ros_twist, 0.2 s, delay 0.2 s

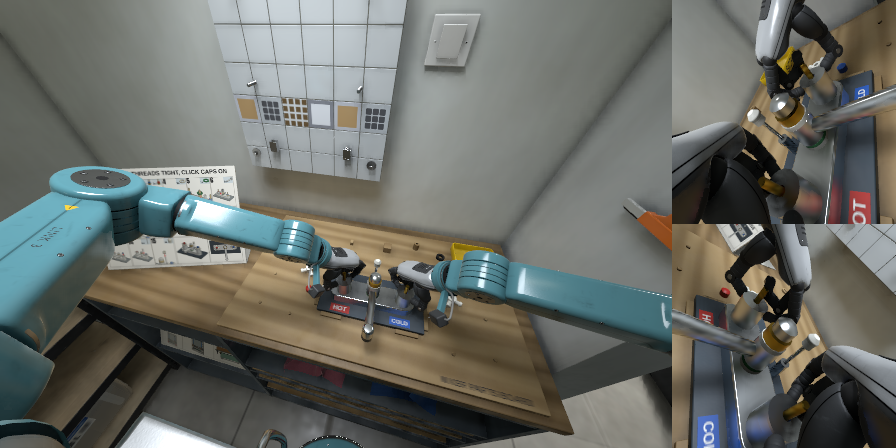R 470 -74 76, 0 0 -100, 70 71 0, 22, tips 16 21 106, 17 72 108, 6 44 70. L 470 81 75, 0 0 -100, -71 71 0, 22, tips 16 -21 106, 17 -72 107, 6 -44 70. Base. Camera 147 20 577, 72 18 -67, 24 -97 0

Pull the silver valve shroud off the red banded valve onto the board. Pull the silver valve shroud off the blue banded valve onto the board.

right_twist: {linear: {x: 0.000, y: 0.003, z: 0.000}, angular: {x: 0.00, y: 0.00, z: 0.00}}
right_gripper: {position: 0.008}
right_thumb: {thumb_x: 0.000, thumb_y: 0.000, thumb_z: 0.000}
right_index: {index_x: 0.000, index_y: 0.000, index_z: 0.000}
right_middle: {middle_x: 0.000, middle_y: 0.000, middle_z: -0.007}
left_twist: {linear: {x: 0.000, y: 0.000, z: 0.000}, angular: {x: 0.00, y: 0.00, z: 0.00}}
left_gripper: {position: 0.007}
left_thumb: {thumb_x: -0.001, thumb_y: -0.010, thumb_z: 0.000}
left_index: {index_x: 0.000, index_y: 0.005, index_z: -0.002}
left_middle: {middle_x: 0.000, middle_y: -0.001, middle_z: -0.008}
cmd_vel: {linear: {x: 0.000, y: 0.000}, angular: {z: 0.00}}
